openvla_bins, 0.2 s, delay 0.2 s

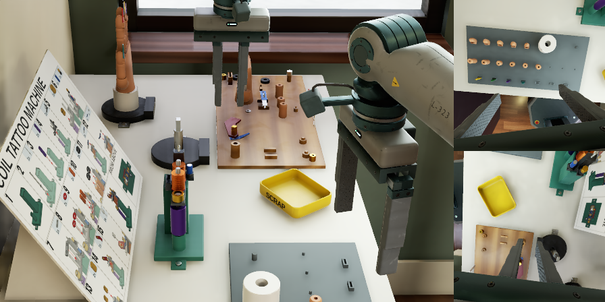R 4 -97 1381, -3 87 50, -100 -1 -3, 29. L 180 106 993, -1 86 50, -26 -49 83, 128. Base. Camera 767, 1 -86 -50

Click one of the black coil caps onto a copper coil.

140 116 161 128 128 128 57 128 128 128 128 128 128 255 128 128 128
